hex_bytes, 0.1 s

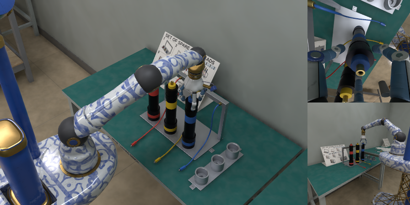R 168 1117 1213, -1 100 0, -86 -1 -50, 68, tips 0 -42 146, 35 21 146, -37 21 147. Base. Camera 2132, 0 68 73, 100 0 0

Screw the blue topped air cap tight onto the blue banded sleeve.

8008008008008008008F480084A8007D67E58008307E9800800800800
